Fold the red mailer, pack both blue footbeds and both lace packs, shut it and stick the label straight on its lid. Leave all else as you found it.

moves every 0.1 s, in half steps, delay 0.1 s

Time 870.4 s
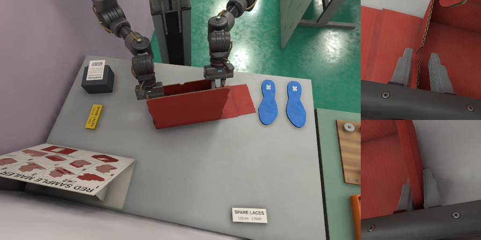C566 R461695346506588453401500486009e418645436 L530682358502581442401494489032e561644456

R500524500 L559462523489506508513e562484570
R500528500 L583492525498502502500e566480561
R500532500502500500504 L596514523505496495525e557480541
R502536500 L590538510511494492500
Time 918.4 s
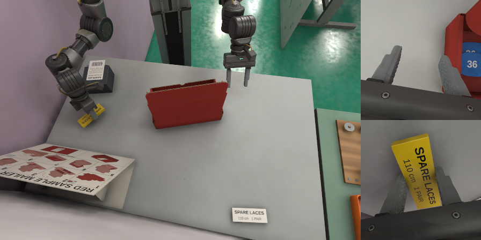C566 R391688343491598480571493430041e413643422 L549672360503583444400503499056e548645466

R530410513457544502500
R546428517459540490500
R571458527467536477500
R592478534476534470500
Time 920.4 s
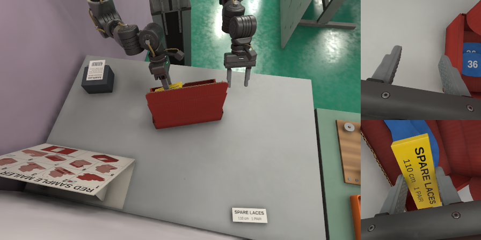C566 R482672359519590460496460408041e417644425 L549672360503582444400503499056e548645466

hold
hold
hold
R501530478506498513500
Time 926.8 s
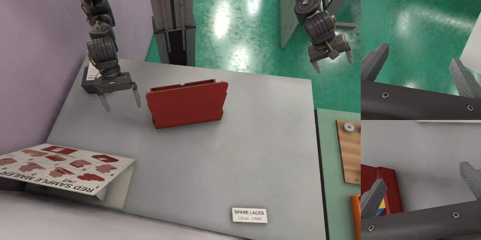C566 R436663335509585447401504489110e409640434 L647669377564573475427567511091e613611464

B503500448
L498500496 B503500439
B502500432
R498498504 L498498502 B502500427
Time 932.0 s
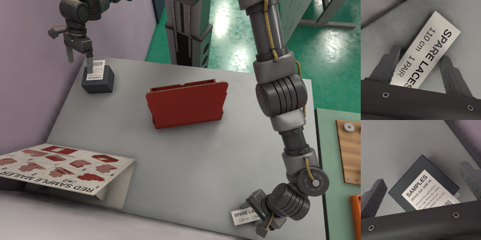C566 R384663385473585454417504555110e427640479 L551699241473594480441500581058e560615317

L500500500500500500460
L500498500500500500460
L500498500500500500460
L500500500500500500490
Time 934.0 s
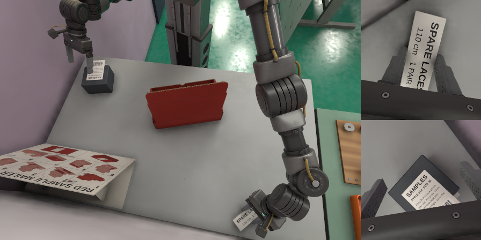C566 R384663385473585454417504555110e427640479 L550699241473594480441500581040e559615316

L507470515495496496500e518524536
L513442532493494493500e530544566
L525436555490496485500
L538446571486498478500
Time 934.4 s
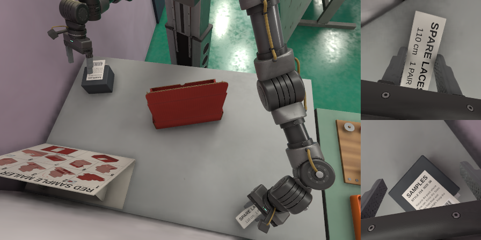C566 R384664385473585454417504555110e427640479 L552691245478594476439506579040e563620323

L548452583481500470500
L551456588474500462500
L551458584470498457500e541536650
L542462573473496461500
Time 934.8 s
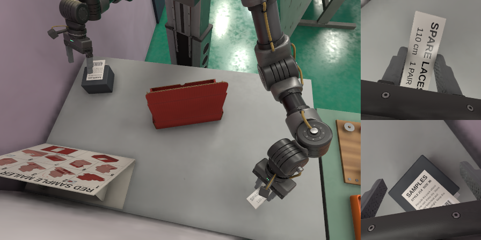C566 R384663385473585454417504556110e427640479 L562681261500592461443532575040e570630346

L536464560476494466500e580478615
L534468557478494469500e616438590
L537466566481490474500e631410568
L542462573483488480500e642374526
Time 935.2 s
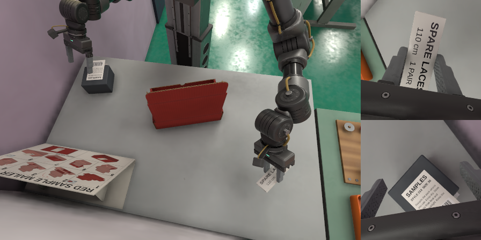C566 R384664385473585454417504555110e427640479 L570674274523581447451557566040e585627370

L531472556490490488500e607388493
L513490527496496493500e550440485
Le510486494
L499502498
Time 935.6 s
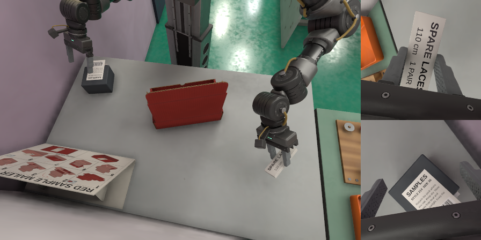C566 R384663385473585454417504555110e427640479 L575669283532576443452565559040e606608372

L502498499
B498500500
B488500500
B473500500
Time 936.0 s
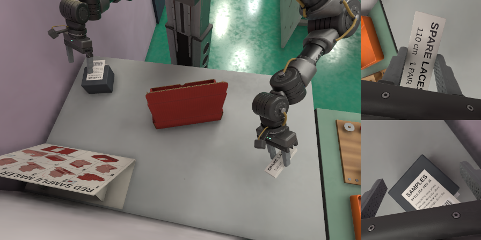C566 R384664386473585454417504556110e427640480 L575669284533576443452565559040e606608372

B459500500
B450500500
B449500500
B454500500
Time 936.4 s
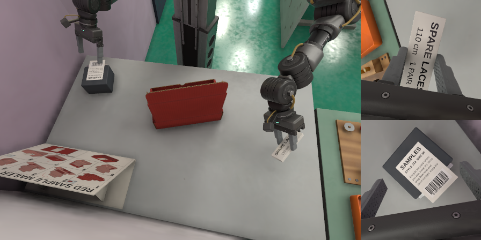C566 R394663401473585454417504556110e435640493 L585669299532576443452565559040e614608385

B466500500
B483500500
B494500505
B498500515
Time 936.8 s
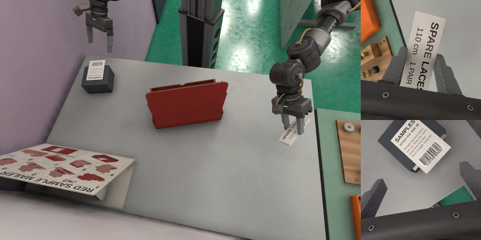C566 R401663412473584454417504555110e443640505 L592669310532575443452565559040e622608398

B497500528
R504498502 B494500541
L507498508 B492500553
B491499563
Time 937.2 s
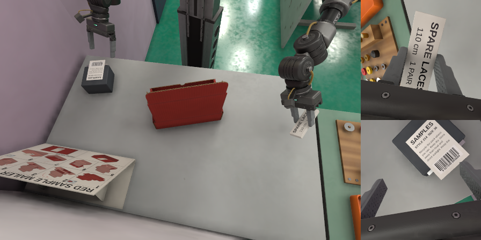C566 R406664403478585452412504547110e440640502 L606669320538576447446565554040e627608408

R499500498 B490499569
B489499573
L500500500 B489499574
B489499576
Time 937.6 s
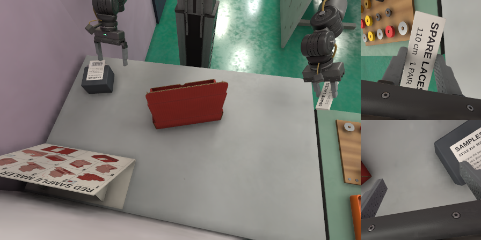C566 R421664388488585448404504528110e434640492 L634669349548576456436565542040e635608439

B490499573
B491499565
B492499556
B493499547
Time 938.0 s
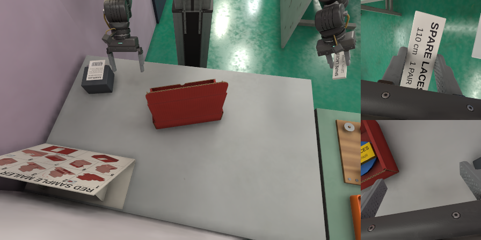C566 R441663376500585447400504505110e429640478 L657669387557576468428565526040e637608479

L498498498 B494500535
L498498498 B496500522
R498500502 B499500509
L498500496
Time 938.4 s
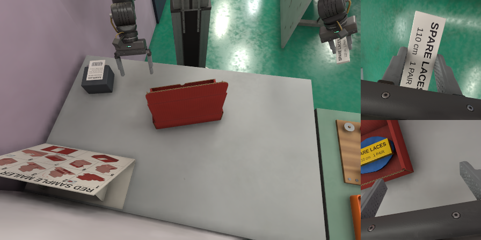C566 R447663373504585447400504498110e428640475 L662669400559576472427565521040e636608489

hold
hold
hold
hold
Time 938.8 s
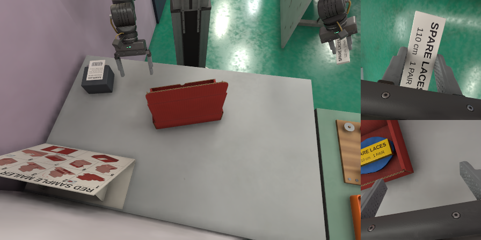C566 R447664373504585447400504498110e428640475 L662669399559576472427565521040e636608489

L452498490498496510500
L407498478495494520500
L381496471491492524500
L379496473489494522500
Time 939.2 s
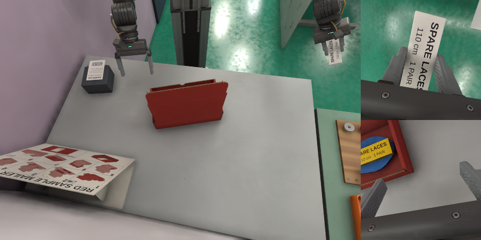C566 R447663373504585447400504498110e428640475 L650669396553580472421559517040e626617489

L381496473487494521500
L385500473487496523500e427546483
L385502471489496526500e409554480
L383500473491494526500
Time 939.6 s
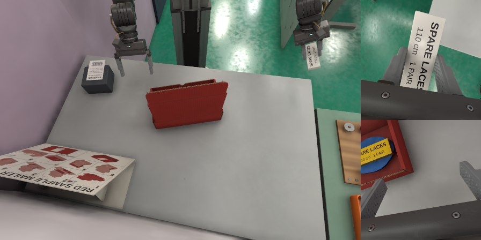C566 R447663373504585447400504498110e428640475 L626668391541585466412546509040e610629486

L381498473493494526500
L383496473493494526500
L381498473495494528500
L383500473497494528500
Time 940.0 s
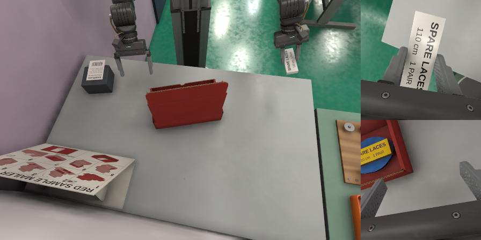C566 R447663373504585447400504498110e428640475 L601667385526589463404529503040e595637481

L383500473499494530500
L381498473499494530500
L381498475497494528500
L383498473493496524500
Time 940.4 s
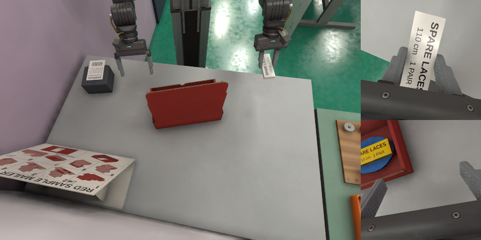C566 R447663373504585447400504498110e428640475 L577667379509592463400509498040e580642474

L383500473491498524500
L387502473493502522500
L387504473497504518500
L385506471499504514500e488508445
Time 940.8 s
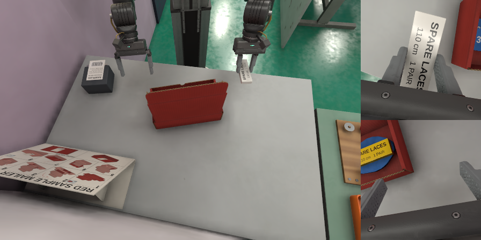C566 R447663373504585447400504498110e428640475 L553667374496591459400494497040e576644467

L385506471499504514500e489506437
L385508471501506514500e483504435
L387508471501504514500e485502429
L387508471501504512500e485498423
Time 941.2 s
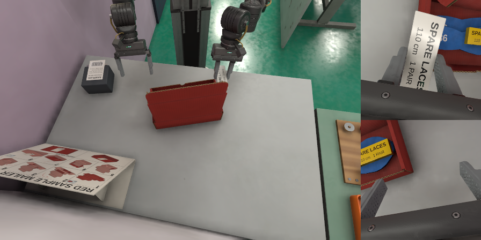C566 R447663373504585447400504498110e428640475 L530668368486590459401485500040e576645454

L389508473499502512500e489494419
L397508474497502512500e489490423
L435506483
hold
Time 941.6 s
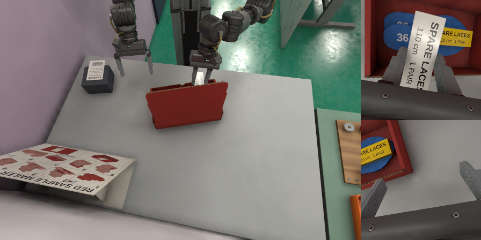C566 R447664373504585447400504498110e428640475 L507670362479588458403477501040e574643434

hold
hold
hold
hold
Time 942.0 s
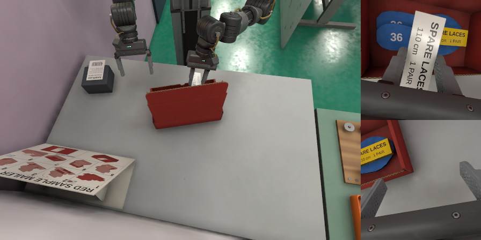C566 R447663373504585447400504498110e428640475 L507670362478588458403476501040e573643435

L500502498
hold
hold
L502500500
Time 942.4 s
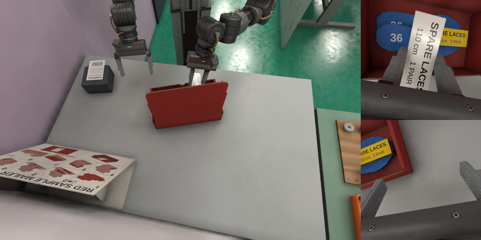C566 R447663373504585447400504498110e428640475 L507670362478588458403477501040e573643434

hold
hold
hold
L505532484506496492500
L509564466511492484500
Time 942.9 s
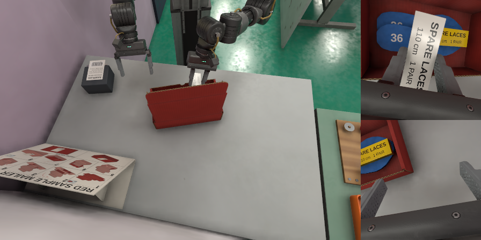C566 R447663373504585447400504498110e428640475 L507671362479589459403477501040e573643434

L512576460513488481500
L509570466513488479500
L505560476515488479500
L503548486513490481500
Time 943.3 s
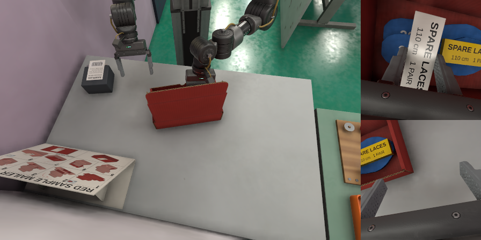C566 R447664373504585447400504498110e428640475 L509686354495594466401492491040e572640423

L500538494509492486500
L500530498502496494514
L502518500500500500500
hold
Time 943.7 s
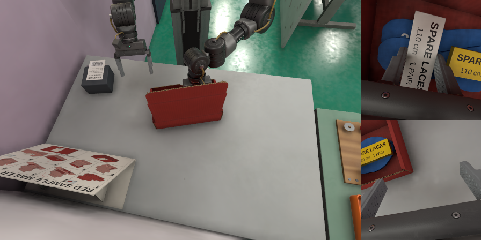C566 R447663373504585447400504498110e428640475 L509694353504596471401500486054e568638417

hold
hold
hold
hold
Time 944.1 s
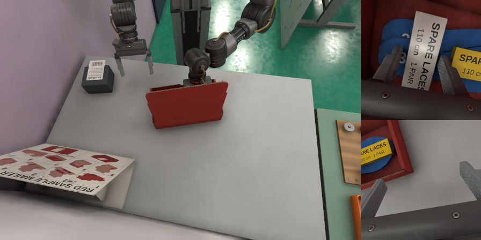C566 R447663373504585447400504498110e428640475 L509694353504596471401500487054e568638417

hold
hold
L500500502
hold
hold
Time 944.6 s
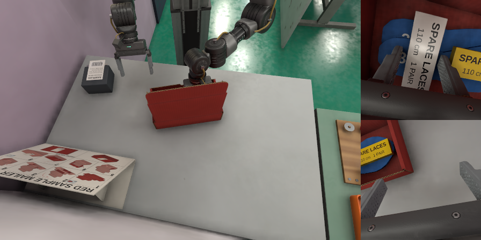C566 R447663373504585447400504498110e428640475 L509694353504596471401500487054e568638417

hold
R497496480496500502500 L500472504489508522500
R494492460492498504500 L500444508478516543500
R492490452490498504500 L504442508464524545500e602512556
